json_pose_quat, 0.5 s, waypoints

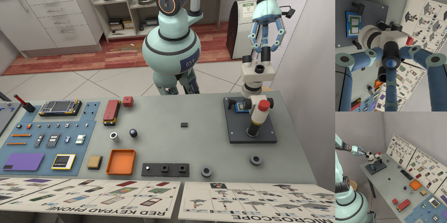R 454 -2 1092, 51 -51 -70, 27 -67 69, 30, tips 0 -23 147, 20 11 147, -20 12 146. Base. Camera 682 -597 1514, -52 33 -79, 67 74 -13
{"arm": {"position": [0.454, -0.002, 1.092], "rotation": [0.337, 0.892, 0.226, 0.198], "gripper": 0.030, "thumb": [0.000, -0.023, 0.147], "index": [0.020, 0.011, 0.147], "middle": [-0.020, 0.012, 0.146]}, "base": [0.000, 0.000, 0.000]}

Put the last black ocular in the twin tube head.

{"arm": {"gripper": 0.044, "thumb": [0.000, -0.031, 0.147], "index": [0.027, 0.015, 0.147], "middle": [-0.026, 0.015, 0.146]}}
